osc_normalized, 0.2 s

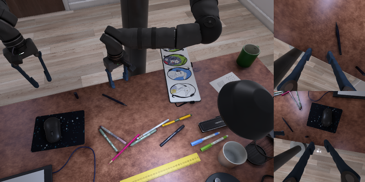R 554 -283 163, 14 20 -97, 68 -74 -5, 36. L 418 -12 37, 0 0 -100, 71 -70 0, 58. Camera 979 165 772, -57 -9 -82, -15 99 -1

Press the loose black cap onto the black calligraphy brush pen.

[0.000, 0.000, 0.000, 0.000, 0.000, 0.000, 0.43, 0.158, -0.013, 0.016, 0.000, -0.002, 0.212, 0.62]
